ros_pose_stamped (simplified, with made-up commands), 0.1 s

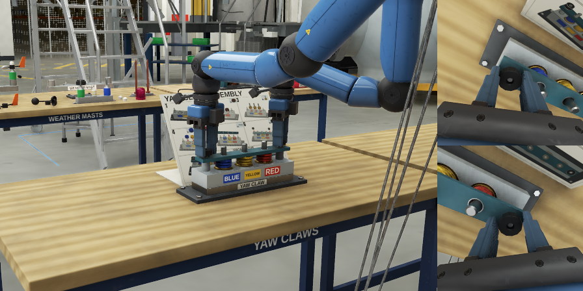R 360 -307 124, 0 -1 -100, -17 -99 1, 40. L 537 -135 123, 0 0 -100, -47 -88 0, 34. Base. Camera 211 1253 463, 20 -95 -22, -98 -21 1
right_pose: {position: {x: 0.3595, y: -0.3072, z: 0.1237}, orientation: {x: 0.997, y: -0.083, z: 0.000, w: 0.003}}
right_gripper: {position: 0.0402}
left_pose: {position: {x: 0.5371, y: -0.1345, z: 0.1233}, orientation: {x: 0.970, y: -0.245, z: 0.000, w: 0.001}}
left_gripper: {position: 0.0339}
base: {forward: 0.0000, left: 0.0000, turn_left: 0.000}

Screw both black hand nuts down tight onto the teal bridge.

right_pose: {position: {x: 0.3597, y: -0.3073, z: 0.1243}, orientation: {x: 0.997, y: -0.083, z: 0.000, w: 0.003}}
right_gripper: {position: 0.0455}
left_pose: {position: {x: 0.5367, y: -0.1338, z: 0.1239}, orientation: {x: 0.970, y: -0.245, z: 0.000, w: 0.001}}
left_gripper: {position: 0.0459}
